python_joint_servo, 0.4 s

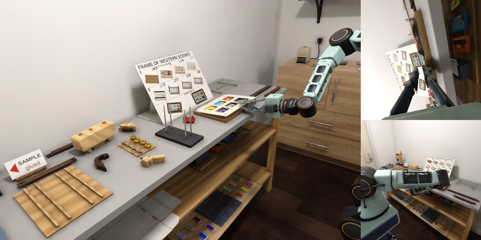R joints 33 95 48 112 -18 -83 36, 656 103 43, 99 1 -16, -16 0 -99, 16. Torso joints 384. Base. Camera 126 1099 477, 63 -65 -41, -74 -67 -6
arm.servo_j([0.581, 1.652, 0.832, 1.960, -0.307, -1.445, 0.620])
arm.gripper.move(0.016)
torso.move(0.384)
base.move(0.000, 0.000, 0.000)

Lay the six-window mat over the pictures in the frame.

arm.servo_j([0.615, 1.588, 0.905, 2.034, -0.109, -1.353, 0.539])
arm.gripper.move(0.013)
